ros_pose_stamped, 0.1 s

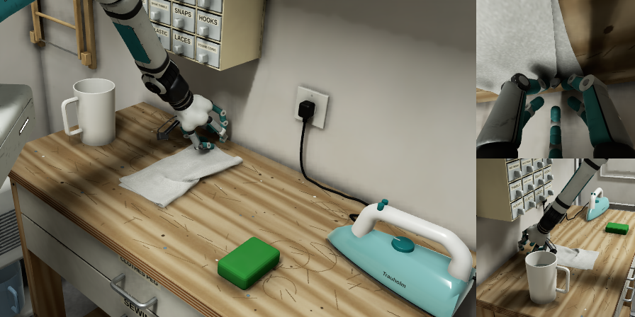R 500 609 32, 54 31 -78, 31 79 53, 42, tips 0 -29 146, 28 -9 147, 17 23 147, -17 24 147, -28 -9 147. Camera 412 -636 676, 11 86 -49, 99 -9 7
pose: {position: {x: 0.4999, y: 0.6087, z: 0.0319}, orientation: {x: 0.225, y: 0.917, z: 0.229, w: 0.236}}
gripper: {position: 0.0422}
thumb: {thumb_x: 0.0000, thumb_y: -0.0288, thumb_z: 0.1464}
index: {index_x: 0.0277, index_y: -0.0089, index_z: 0.1469}
middle: {middle_x: 0.0172, middle_y: 0.0235, middle_z: 0.1467}
ring: {ring_x: -0.0173, ring_y: 0.0238, ring_z: 0.1471}
little: {little_x: -0.0278, little_y: -0.0085, little_z: 0.1471}

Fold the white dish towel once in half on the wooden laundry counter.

pose: {position: {x: 0.4999, y: 0.6083, z: 0.0316}, orientation: {x: 0.225, y: 0.917, z: 0.230, w: 0.236}}
gripper: {position: 0.0424}
thumb: {thumb_x: 0.0000, thumb_y: -0.0287, thumb_z: 0.1464}
index: {index_x: 0.0276, index_y: -0.0089, index_z: 0.1469}
middle: {middle_x: 0.0170, middle_y: 0.0234, middle_z: 0.1467}
ring: {ring_x: -0.0174, ring_y: 0.0238, ring_z: 0.1471}
little: {little_x: -0.0277, little_y: -0.0086, little_z: 0.1472}
